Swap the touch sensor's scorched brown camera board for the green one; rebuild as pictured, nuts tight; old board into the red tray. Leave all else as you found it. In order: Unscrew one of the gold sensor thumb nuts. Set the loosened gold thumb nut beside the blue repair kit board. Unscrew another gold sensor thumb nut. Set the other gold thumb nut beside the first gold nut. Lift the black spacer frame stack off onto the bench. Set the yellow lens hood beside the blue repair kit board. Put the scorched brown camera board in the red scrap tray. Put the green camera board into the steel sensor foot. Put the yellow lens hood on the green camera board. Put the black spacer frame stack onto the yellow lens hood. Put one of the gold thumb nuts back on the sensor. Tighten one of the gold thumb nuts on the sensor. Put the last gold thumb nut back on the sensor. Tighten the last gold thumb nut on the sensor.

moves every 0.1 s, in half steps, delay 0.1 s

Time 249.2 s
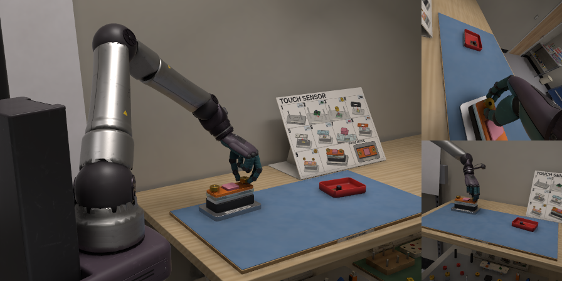C515 R523619582499600501593501464020t515529624i524564626m506564625r490542556l478542551e445522531

R500498497497638500500
R500498497499628502500
R500498497499606502500
R500498497499574502500
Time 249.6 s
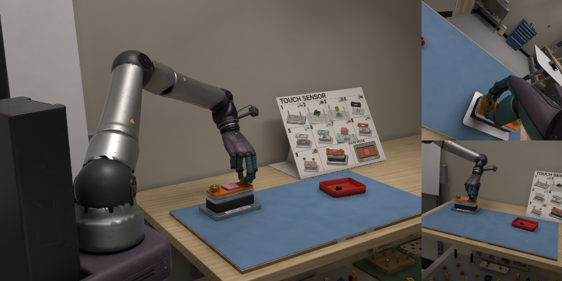C515 R523619582501600501538500408020t515529624i524564626m506564625r490542556l478542551e454538543

R500498497499540502500
hold
hold
hold
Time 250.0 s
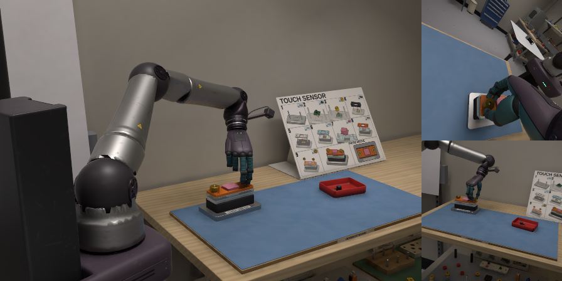C515 R523619582500600500507500400020t515529624i524564626m506564625r490542556l478542551e461544545

hold
hold
R501498496
R501498496500502500500
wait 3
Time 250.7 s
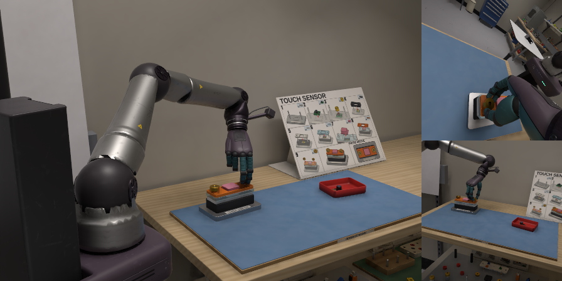C515 R523619582500600500506500400020t515529624i524564626m506564625r490542556l478542551e462544545

R501498496500488500500t503516495i499492497m500493497
R501498496500474500500t501505499i500497499m500498499
R501498496500450500500t500499500i500501500m500501500
R501498496500426500500t499497500i500503500m500504500
R500498497500400500500t499496500i500505500m500506500
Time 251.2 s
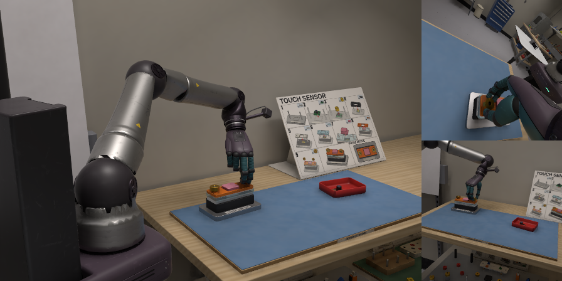C515 R523619582500600500524500403023t515527625i524565626m506565625r490542556l478542551e456540544

R498498496500380500500t500496500i500505500m500506500r500500503l501498502
R498498496500370500500m500503500r500499504l500499503
R497498497501366498500t500499500i500501500r500500505l501498506
R497498497501364498500t500501500r500500504
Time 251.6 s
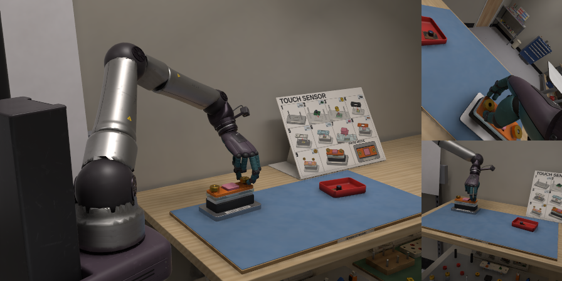C515 R523619581499600500581501441033t515523625i524570626m506571625r490542559l478540554e446526534

R496498499501364498500r500500504l500500503
R495498496501364498500r500500502l500500502
R495500496501368498500r500500502l500500502
R498498496503384500500
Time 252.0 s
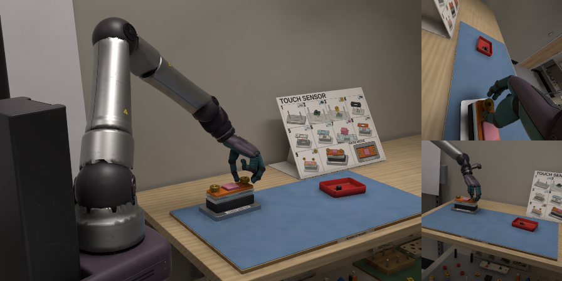C515 R523619581499600499599501517032t515524625i524570626m506571625r490542563l478540558e450513520

R498496499503406500500
R498494499503420500500r500499501
R498496499503428500500e609486427
R503496497503430500500
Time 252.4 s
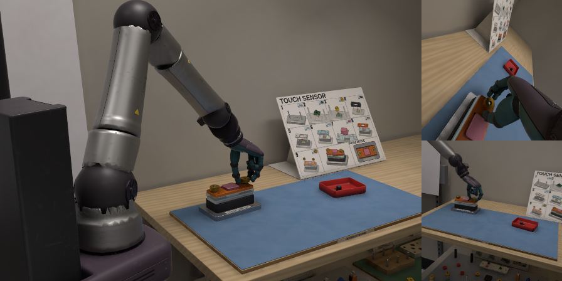C515 R522620581500600499574501568031t515524625i524570626m506571625r490541565l478539559e468507507

R503496497503432500500r500499501e621508421
R503494497502434501500
R501494498502432501500e624532421
R500494500503420503500
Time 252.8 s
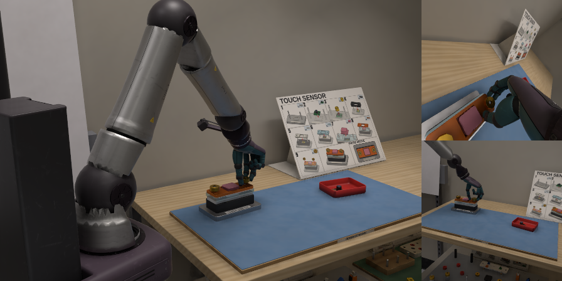C515 R522620581500600498541501591031t515524625i524570626m506571625r490540566l478539559e488510494

R500496500503408503500e646576414
R504492498503396503500
R506492500503382503500e631616450
R504492498503372503500e615628484
